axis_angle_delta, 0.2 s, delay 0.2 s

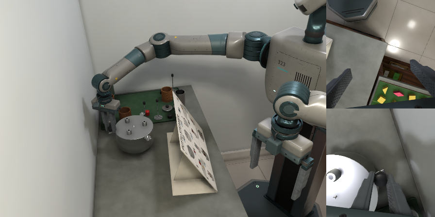R 683 -563 128, 0 0 -100, 55 -84 0, 27. L 548 251 398, 0 0 -100, 0 100 0, 128. Base. Camera 1094 558 1050, -44 -69 -58, -82 57 -5

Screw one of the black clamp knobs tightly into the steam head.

right position: -0.1 0.0 0.0; rotation: 0.01 0.00 1.00 38.0; gripper: 3.7
left position: 0.0 0.0 0.0
base: 0.0 0.0 0.0
